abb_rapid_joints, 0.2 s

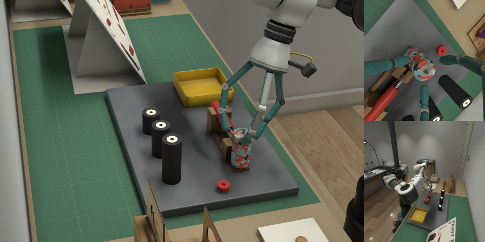R joints 101 35 -79 133 -99 90 -97, 402 1 115, 35 19 -92, 90 21 38, 60, tips 0 -37 199, 31 18 199, -31 19 199. Torso joints 269. Camera 825 937 831, -25 -79 -56, -96 28 2
MoveAbsJ [101.3,34.9,-78.6,132.7,-98.9,89.6,-96.5], vmax, fine, tool0;
g_MoveTo 60.4;
Set_thumb [0.0,-36.9,198.8];
Set_index [31.5,18.1,199.3];
Set_middle [-31.4,18.5,199.2];
Set_torso [269.4];

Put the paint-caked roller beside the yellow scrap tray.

MoveAbsJ [99.6,35.1,-80.2,133.5,-101.7,88.7,-96.0], vmax, fine, tool0;
g_MoveTo 60.5;
Set_thumb [0.0,-37.4,198.8];
Set_index [31.5,18.3,199.2];
Set_middle [-31.4,18.7,199.2];
